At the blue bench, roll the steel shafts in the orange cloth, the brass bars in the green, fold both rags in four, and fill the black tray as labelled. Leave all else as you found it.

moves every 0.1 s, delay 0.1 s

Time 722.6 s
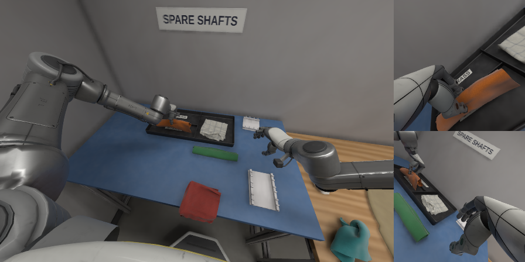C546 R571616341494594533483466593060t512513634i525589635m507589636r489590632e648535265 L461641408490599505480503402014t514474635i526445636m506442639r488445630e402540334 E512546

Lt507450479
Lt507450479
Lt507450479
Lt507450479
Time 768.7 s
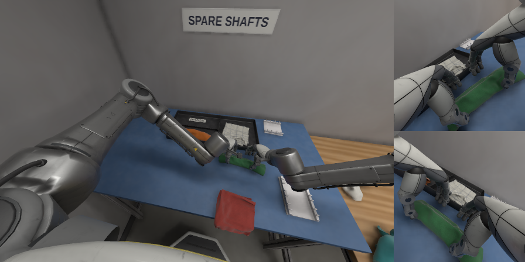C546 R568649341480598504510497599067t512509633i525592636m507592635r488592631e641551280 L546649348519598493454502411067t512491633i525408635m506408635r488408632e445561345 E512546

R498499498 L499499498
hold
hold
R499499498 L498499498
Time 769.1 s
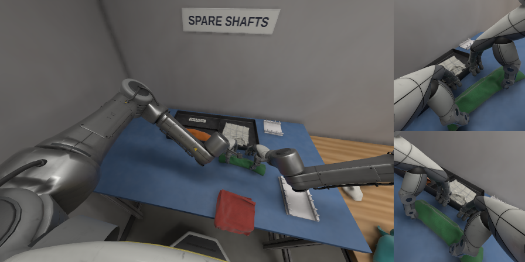C546 R568649341480598505510497599067t512509633i525592636m507592635r488592631e641551280 L546649347519598493454502411067t512491633i525408635m506408635r488408632e446561345 E512546

hold
R498499498500501500500
R498499498
L499500498
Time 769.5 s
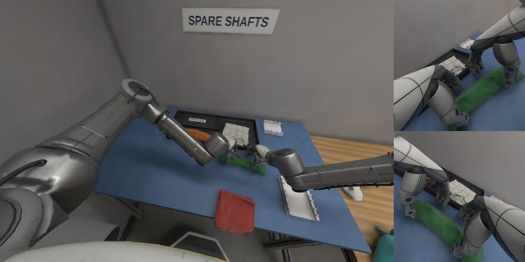C546 R568649340480598505511497599067t512509633i525592636m507592635r488592631e641551280 L545649347519598493454502411067t512491633i525408635m506408635r488408632e445561345 E512546

R499500498
R499502498 L499502498500501500500
R499504499 L499504499
R499506499 L499506499
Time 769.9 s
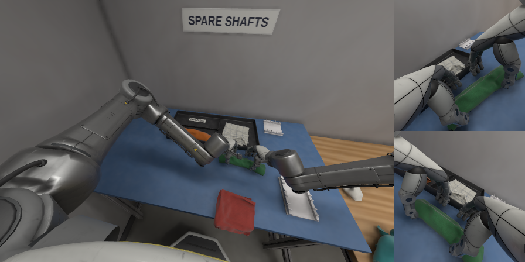C546 R568650340480598505511497599067t512509633i525592636m507592635r488592631e641552280 L545650347518598493453502412067t512491633i525408635m506408635r488408632e445562345 E512546

R499507499 L498507499
R499507499 L498507499
R498507499 L499507499
R498506499 L499506500
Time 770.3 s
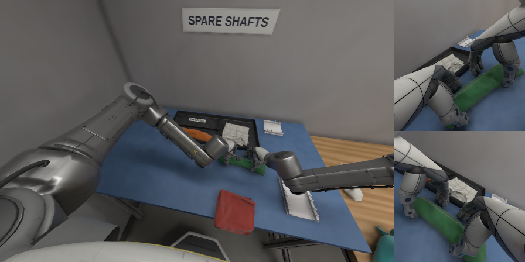C546 R568653340480598505511498599067t512509633i525592636m507592635r488592631e641554280 L545653347518598493453502412067t512491633i525408635m506408635r488408632e445564344 E512546

R499504499 L499504499
R499502499 L499502499
hold
R499500499
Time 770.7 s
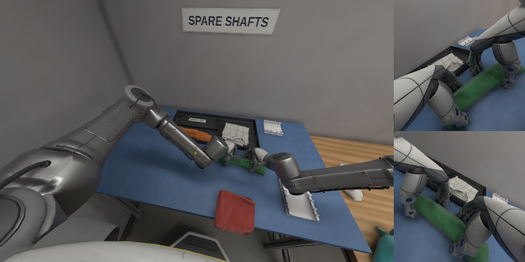C546 R568654340480598505511497599067t512510633i525592636m507593635r488592631e640556280 L545654347519598493453502412067t512491633i525408635m506408635r488408632e446567344 E512546

Rt500500501m500500501 Lr500499499
Rt500502501m500499501r500499500 Lt500497501i500501500m501500501r500500499
Rt501506501i500496500m500496501r500496500 Lt501494501i500504500m500504501r500504500
Rt501504500i500495500m500495500r500495500 Li500505500m500505500r500505500
Ri500495500r500495500 Li500505500r500505500
Rt501503500i500495500m500494500r500495500 Lt501497500i500505500m500505500r500505500
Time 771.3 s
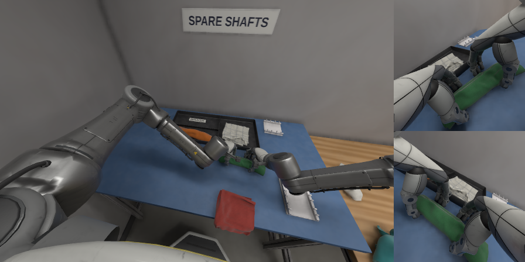C546 R568654340481598505511497599061t512512634i525588636m507590636r488588631e640556280 L545654347519598493453503412059t512486634i525412635m506411635r488412631e446566344 E512546

Rt501504500i500495500m500495500r500495500 Li500505500m500505500r500505500
Ri500495500m500495500r500495500 Lt501496500i500505500m500505500r500505500
Rt501504500i500495500m500494500r500495500 Lt501496500i500505500m500505500r500505500
Rt501505500i500494500r500495500 Lt501496500i500505500m500505500r500505500
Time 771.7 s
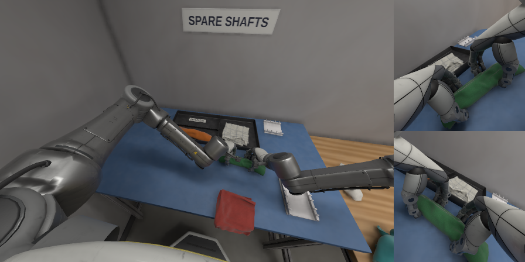C546 R568654340481598505511497599054t513514634i525582636m507587636r489582631e640556280 L545654347518598493453502412051t513484634i525418635m506415635r488418631e446566344 E512546

Ri500494500m499494500r500495500 Lt501495500i500505500m500505500r500505500
Rt501505500i500494500m499494500r500495500 Lt501495500i500505500m500505500r500505500
Rt501505500i500494500r500495500 Li500506500m500505500r500505500
Ri500493500m500494500r500495500 Lt501494500i500506500m500505500r500505500
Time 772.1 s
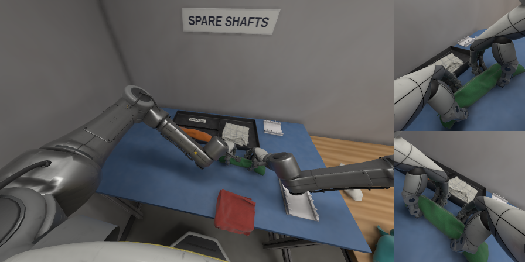C546 R568654340481598505511497599047t513517634i525578636m507583636r489576631e640556280 L546654347519598493453503412045t513482634i525422636m506419635r488423631e446566344 E512546

Rt500502499i499497499m500494499r500495500 Lt500498500i500502500m500505500r500505500
Rm500494500r500495500 Lm500505500r500505500
Rt500502500m500494500r500495500 Li499502499m500505500r500505500
Ri500498499m500495500r500495500 Lm500506500r500505500
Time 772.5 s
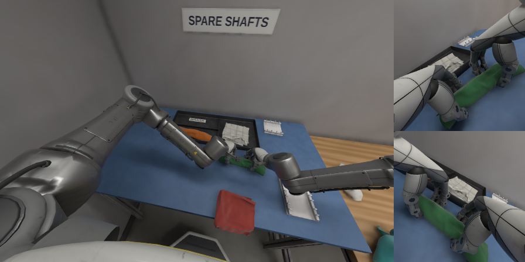C546 R568654340481598505511497599045t513517634i525577636m507578636r489570631e641556280 L546654347519598493454503412043t513482635i525422636m507423636r488430631e446566344 E512546

Rt500502500i500499500m500494500r500494500 Lm500506499r500505500
Rm500494499r500494500 Lm500506499r500505500
Rm500494500r500493499 Lm500506499r500505500
Rm500494500r500492499 Li500501500r500505500
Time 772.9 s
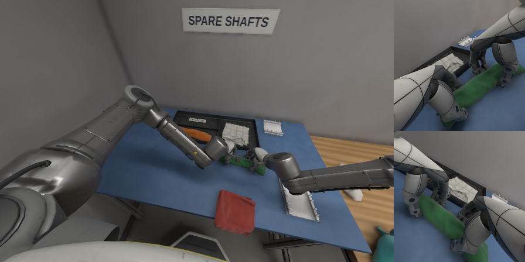C546 R568654340481598505510497599043t513515634i525577636m507572636r489568633e640556280 L546654347519598493453503412042t513483635i525422636m507426636r488436632e446566344 E512546

Rm500494500r500491499 Lm500506500r500506500
Rm500493499 Lm500507499r500506499
Rm500492499r500490498 Lt501492499i500502500m499502499r500498500
Rt501508499i500497499m500496498r500500498 Lt502476495i499511497m499507497r500491499
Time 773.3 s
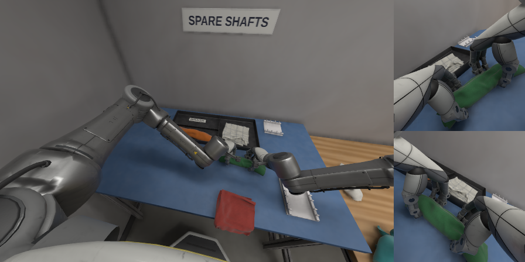C546 R568654340481598505510496599043t513514634i525576636m507570637r488565633e640556280 L546654347519598493453503412042t513483635i525423636m507427636r488441632e446566344 E512546

Rt502525496i499488497m499492496 Lt504461489i498519494m499512495
Rt504540490i498481494m499488494 Lt505454484i498524492m499515494
Rt505546486i498477493m499484494r500498499 Lt505456485
Rt505545486r500494498 Lt505456485
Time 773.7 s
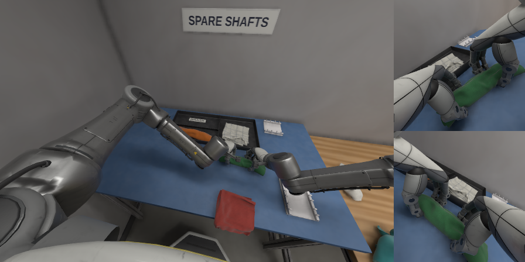C546 R568654340481598505511497599040t513516634i525575635m507571636r488567632e641556280 L546654347519598493454503411039t514480634i525423635m506425636r488432631e446567344 E512546

Rt505545486r500493497 Lt505456484i498525492r500501500
Rt505546485i498476492m499482493 Lt505455484m500517495
Rt505547485i498475492 Lt505455484
Rt505547485m499481493r501494498 Lt505455484
Rt505547485i497475492 Lt505455483i498526492r500501500
Rt506548484 Lt505455483
Rt506548484i497475492 Lt505455483
Rt506548484 Lt505455484
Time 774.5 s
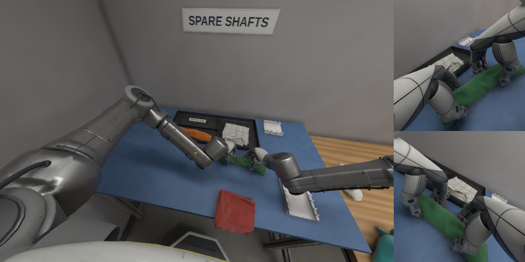C546 R568654340480598505512497599040t513516634i524574635m506570636r489566631e641556280 L545654347519598493454503411039t514479634i525423635m507425636r488433631e446567344 E512546

Rt506548485 Lt505455484m499518494
Rt506548485i499474492m500481493 Lt505455483r500501500
Rt506548484 Lt505454483
Rt506549484 Lt505454483
Rt506549484m499480493 Lt505454483
Rt506549484 Lt505454483
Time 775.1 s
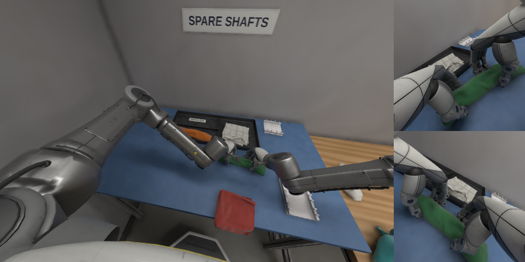C546 R568654341480598506512497599040t513516634i526574636m507570637r489566631e641556280 L545654347519598493454503411039t514479634i525423635m507425636r488433631e446567344 E512546

Rt506549484i496473491 Lt505454483
Rt506550484 Lt505454483
Rt506550484i497473491m499480492 Lt505454483
Rt506550484 Lt505454483
Rt506550483 Lt505454483
Rt506550483m499479492 Lt505454483
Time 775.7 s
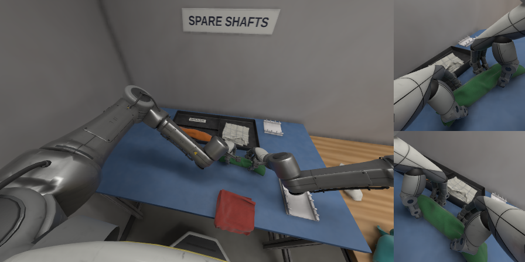C546 R568654341480598506512497599040t513516634i525574636m507570637r489566631e641556280 L545654347519598493454503411039t514479634i525423635m507425636r488433631e446567344 E512546

Rt506550483 Lt505454483
Rt506550483 Lt505454483
Rt506550483 Lt505454483
Rt506550483 Lt505454483
Rt506550483 Lt505454483
Rt506550483 Lt505454483
Rt506550483 Lt505454483
Rt506550483 Lt505454483
Rt506550483 Lt505454483
Rt506550483 Lt505454483
Rt506550483 Lt505454483
Rt506550483 Lt505454483
Rt506550483 Lt505454483
Rt506550483 Lt505454483
Rt506550483 Lt505454483
Rt506550483 Lt505454483
Rt506550483 Lt505454483
Rt506550483 Lt505454483
Rt506550483 Lt505454483
Rt506550483 Lt505454483
Rt506550483 Lt505454483
Rt506550483 Lt505454483
Rt506550483 Lt505454483
Rt506550483 Lt505454483
Rt506550483 Lt505454483
Rt506550483 Lt505454483
Rt506550483 Lt505454483
Rt506550483 Lt505454483
Rt506550483 L499500499t505454483
R498501498t506550483 Lt505454483
R498500498t506550483 L499499499t505455483e501495501
R499499498t506550483 L499498499t505454483
R499498498t506550484 L499496499t505455483
R498497498t506550483 L499495499t505454484
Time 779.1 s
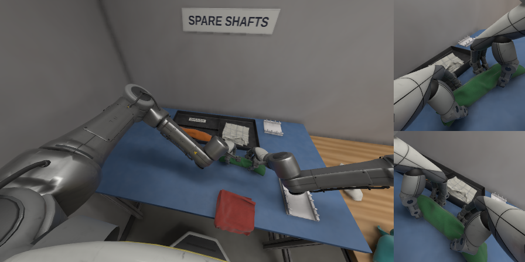C546 R568653340480598505512497599040t513516634i525574636m507570637r489566631e640555280 L545654347519598493454502411039t514479634i525423636m506425636r488433631e446565344 E512546

R498495498t506551483i497473490 L499494499t505454484i497527492
R498494497t506551483 L499493499t506454483m500519494r500502500
R499495498t506549483i498476491m499479491 L499493499t506454483i497527492m500520493
R499494499t505543487i499478493m499479492 L499492500t506454482i498528491m500521492r500503500
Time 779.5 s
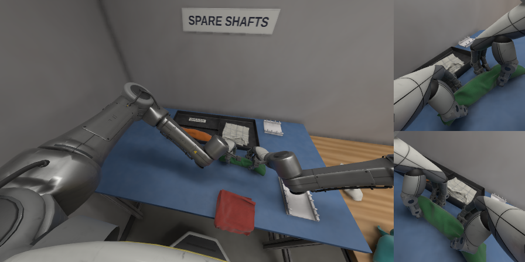C546 R568652340480598505512497599035t513518635i523570635m507570638r489565631e641554280 L545652347519598493454502411038t514478634i525424636m506425637r488434631e446564344 E512546

R498492499t504538490i499481495m499480493r500497499 L499492500t506453482m499521492
R498492499t504533492i499484495m498481493e498490504 L498493500t505456484r501503500
R498493499t503529494i499486496m498482493r500498499e498493503 L498494499t505461487i497521493m499518493
Rt503523496i499489497m499483494r500499500e499494502 L499496499t504466490i497518495m499517494r500502500
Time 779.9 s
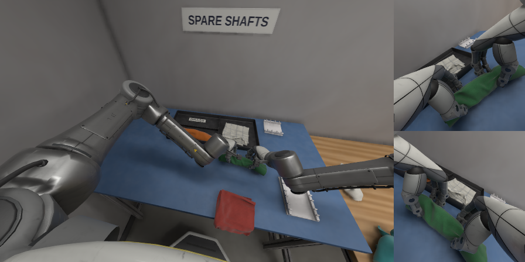C546 R568649340480598505512497599036t513517635i525569636m507570640r489565631e641551280 L545649347519598492454502411033t514477635i526428636m507427638r489436632e445562344 E512546

Rt502519498i499492499m500485495 Lt503471493i497515496m499515495
Rt503520498 Lt502477495i498512497m499513495r500502499
R499497499t502514498i500496499 Lt501487497m500509497r500503499
Rt501509498i500498499m499492497 L498500499t499497499i500502500m500505499r500503500
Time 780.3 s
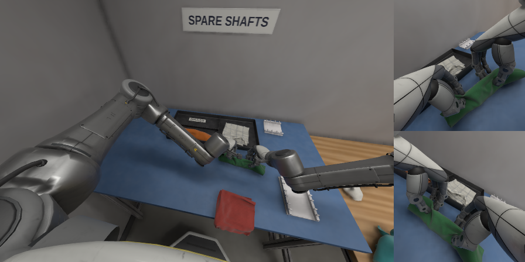C546 R568649340480598505511497599016t515529634i524562635m507561637r489564631e641551280 L545649347519598493454502411002t518456631i524440633m506437634r488438632e445562345 E512546

Rt501510498i500498499r500499500 Lt499496499
Rt501511497i500498499m499491496 Lt499494498i500503499m500505498
Rt501512497i500497499m500490496 L498500499t500492498i500505499m500506498r500502500
Rt501513497r500499500 Lt500492497
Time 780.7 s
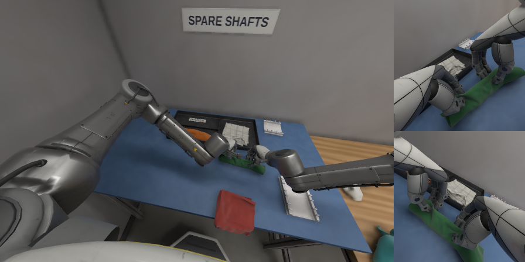C546 R568649340480598505511497599014t515530634i524559634m506561638r489563631e641551280 L545649347519598493453502412001t518457631i524440633m507439635r488440632e445562345 E512546

Rt501514497i500497500 Lt500492497i499505499m499506498r500502500
Rt501515496m499489495r500499500 Lt500488495i499508497m499508497r500502500
Rt501516495i499497499m498488495r500498499 Lt500489496i499507498m499507498
Rt502517495i499496499m498487495 Lt501486495i499508497m500508497
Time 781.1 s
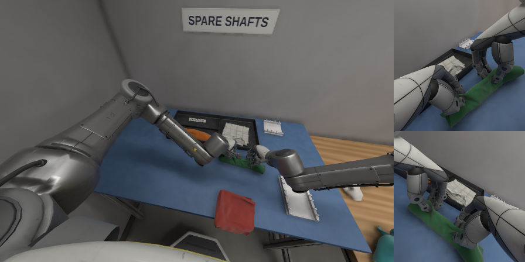C546 R568649340481598505511497599010t516532634i524556633m508561638r489562631e641551280 L545649347519598493453502412000t518457631i525441634m506440635r488443632e445562345 E512546

Rt502518495i499496499 Lt501483494i498509497m500509497r500501500
Rt502519494i500497499m499486494 Lt501482493i498511496r500502500
Rt502521494i500497499m500485494 Lt502481492i498512495m499510496
Rt502522493i500496498m500484493 Lt502479491i498513495m499511496r500502500
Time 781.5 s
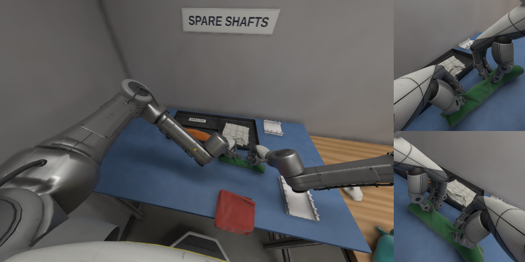C546 R568649340481598505510497599007t516534634i523552632m506562638r489561630e641551280 L545649347519598493453503412000t518456632i525441634m507441636r488445632e445562345 E512546

Rt502523492i499496498 Lt502478490i497514494m499511495
Rt502524492i499495498m498482493 Lt502476489i497515494m499512495
Rt503525491i499494498m497482492r500499500 Lt502475489r500501500
Rt503526490m497482492 Lt503474488i498516493
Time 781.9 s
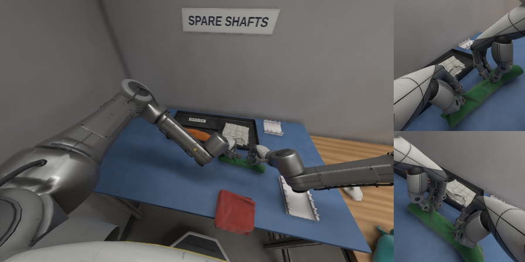C546 R568649340481598505511497599005t516535634i524552632m509561639r489561630e641551280 L545649347519598493453503412000t518456632i524441635m506442636r488446632e445562345 E512546

Rt503528489i498492496 Lt503473487i497517492m499513494r500501500
Rt503529489i498492496m498481491r500499500 Lt503472486i497518492r500501500
Rt503530488i498491496 Lt503471485i496519491m500514493
Rt504531488i498490496r500498500 Lt503470484
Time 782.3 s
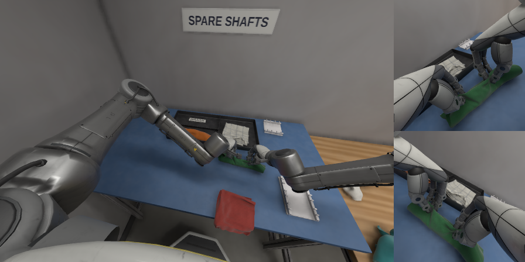C546 R568648340481598505510497599004t516536634i524551633m504561639r489559630e641551280 L545649347519598493453503412000t518456632i528443634m505442636r488447632e445562345 E512546

Rt504532486 Lt504469484i492515493m500515493r500501499
Rt504533486i497489495m504481491r500499500 Lt504468483i491515493
Rt504535485i498488494r500498500 Lt504467482i491516492m498516492r500501500
Rt504534484m503483491 Lt504467482i491517492
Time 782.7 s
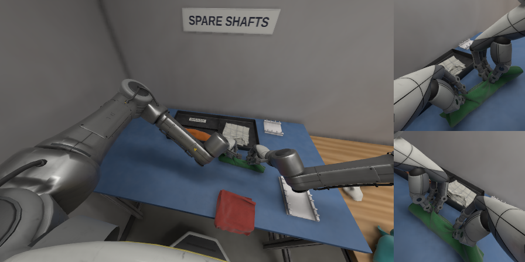C546 R568648340481598505510497599002t516537634i520553634m502557638r488556630e641551280 L545649347519598493453503412000t518455632i530444634m507442636r488448631e445562345 E512546

Rt504535484i502484492r500499500 Lt504467482i493521490m500517492
Rt504536483i502483492m500483491r500498499 Lt504468483i498525488m502514493
Rt504536483 Lt504469483
Rt503530487i497487494m496485492r500499500 Lt504469483
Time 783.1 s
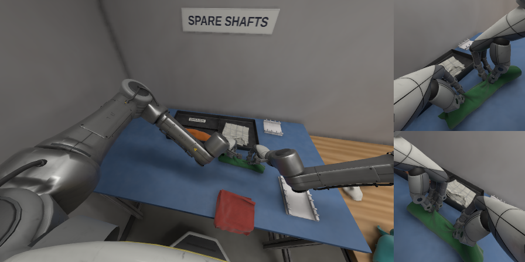C546 R567649340480598505510497599000t517538634i524552634m508557638r488555629e640551280 L545649347519598493453503412000t518452632i525439636m505445636r488449631e445561345 E512546

Rt503524491i498490496m500486493r500501501 Lt504469482m500515492
Rt502520494i500492497m500488494 Lt504469482
Rt501514496i503494498m498489495 Lt504469482
Rt501509498i500497499m498491496r500501501 Lt504469483
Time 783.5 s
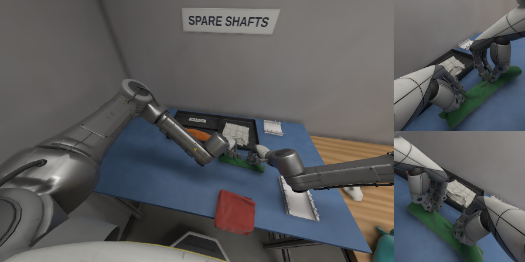C546 R568649340480598505510497599001t517538634i524553635m508558638r488555630e640551280 L545649347519598493453503412000t518452632i526440636m503445636r488449631e445561345 E512546

Rt501509497 Lt504469483m503514493
Rt501511496i499496498m499490495 Lt504469483
Rt501513496r500499500 Lt504469483
Rt501514496i499495498m499489495 Lt504469482i494525488
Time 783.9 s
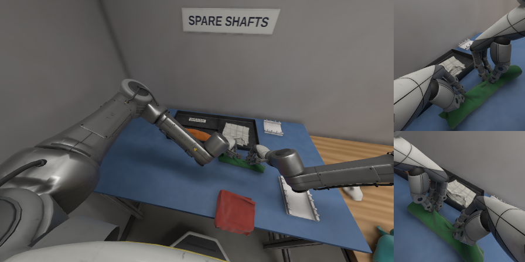C546 R568649340481598505510497599002t516537634i524553635m507558638r488556631e641551280 L545649347519598493453503412000t518452632i526440636m504445636r488449631e445561345 E512546

Rt501515496 Lt504469482
Rt502516495i499494498r500499500 Lt504469482
Rt501511496i499498499m499493496r500503501 Lt502475486i495520491m501510494r500496501
Rt498494499i501516502m500512499r500515502 Lt498500499i498499499m502490500r500483502
Rt496474500i501535502m500529499r500536501 Lt494530503i499475501m502469501r500465502
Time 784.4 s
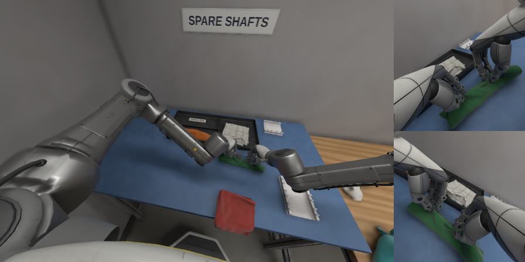C546 R568649340481598505510497599004t517538634i525556635m507561638r488560632e641551280 L545649347518598493453503412000t518452631i528441636m505442636r488443633e445561345 E512546

Rt495467500i501536501m500531499r500537499 Lt493541502i497467500m501466500r500464500
Rt495467499i499524499m499520498 Lt494538501i499474500r500478498
Rt497483498i499513498m499513497 Lt496527499i499485499m500487499r500489498
Rt499496500 Lt498510499m500494499r500494499
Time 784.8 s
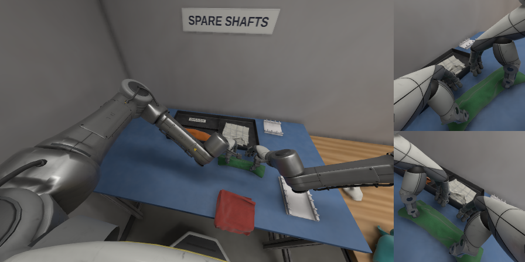C546 R568649340480598505511497599070t511505634i525592636m506590636r488596631e641551280 L545649347518598493453502412065t512491634i525410636m506409636r488409632e445561345 E512546

Rt500502500 Lt500501500
Rt501504501m500502500 Lt501496501
R499498499
Rt500501500 L499499498
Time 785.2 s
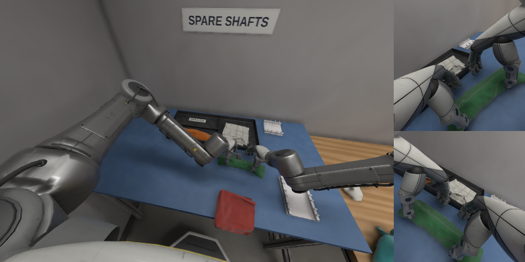C546 R568649340480598505511497599075t511505634i525597635m506596635r488597631e641551280 L545649347518598493453502412072t511494634i525405636m506405635r488404632e445562345 E512546

L499498498
R499499498 L499498498501500500500
R499498498
R500498499501500500500
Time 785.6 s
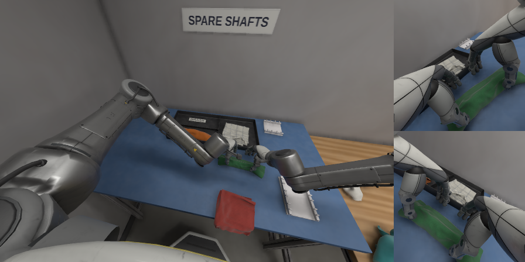C546 R568649340480598505511497599075t511506634i525597635m506597635r488597631e641551280 L545649346518598493453503412071t511493634i525405636m506405635r488404632e445562344 E512546

R500498499 L499499499500499500500
hold
L500498499
R499498499
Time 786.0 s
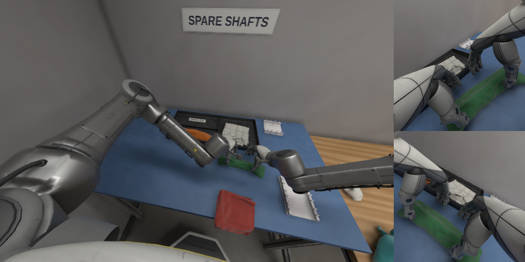C546 R568649340480598505511497599075t511506634i525597635m506597635r488597631e641551279 L545649346518598494454503411071t511493634i525405636m506405635r488404632e446562345 E512546

L499498499501500500500
R499498499
hold
R499498499 L499499498
